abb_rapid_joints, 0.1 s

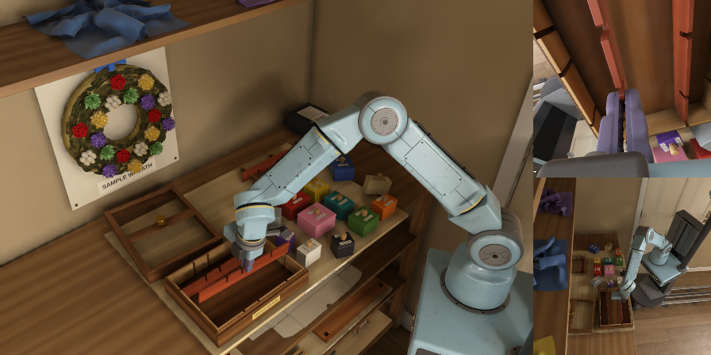R joints -4 42 28 94 -45 53 -29, 590 206 123, 12 -1 -99, 87 -47 11, 4. Torso joints 529. Camera 243 956 1015, 29 -74 -60, -93 -37 0
MoveAbsJ [-4.2,42.5,27.9,94.1,-45.5,52.8,-29.0], vmax, fine, tool0;
g_MoveTo 3.5;
Set_torso [529.0];

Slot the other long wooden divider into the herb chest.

MoveAbsJ [-5.1,43.7,27.1,93.5,-46.4,52.2,-28.9], vmax, fine, tool0;
g_MoveTo 0.0;
